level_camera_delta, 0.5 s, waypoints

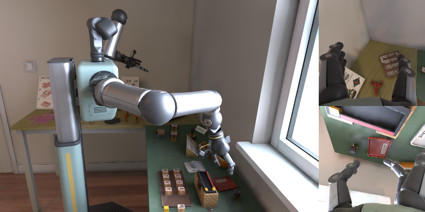R 282 521 770, 31 95 1, -41 13 91, 57, tips 0 -39 145, 23 101 130, 0 36 146, -23 102 129. L -132 234 1700, 75 40 52, 47 23 -85, 126, tips 0 76 145, 23 -74 147, 0 -74 147, -23 -74 147. Base. Camera 627, 1 31 95, 100 -2 0

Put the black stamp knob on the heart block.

R532523436516515499501t500499500i500502498m500500500r500499500 L500500499 B500500500
